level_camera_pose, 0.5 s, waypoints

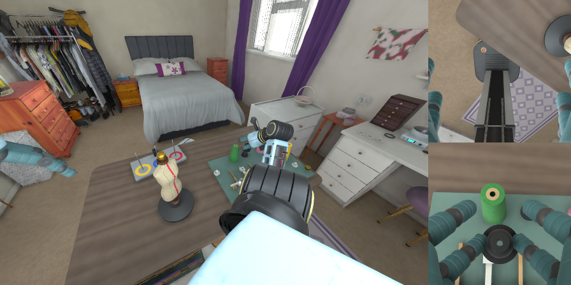R 160 440 537, -30 74 61, 89 -1 45, 40, tips 19 -28 131, 19 28 131, -19 19 130, -19 -19 130. L -325 219 128, 0 100 0, 50 0 87, 112, tips 19 66 131, 19 -66 131, -19 -66 131, -19 66 131. Base. Head -60 39. Camera 623, 1 63 77, 100 -1 0
R540610384470574561589499545040t500500500i500500500m500500500r500500500 L419555282500600500550500587112t500500500i500500500m500500500r500500500 B500500500 E500500

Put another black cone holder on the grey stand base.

R504608391459573554579500561041i500501500m500484494r500516494 B500501501
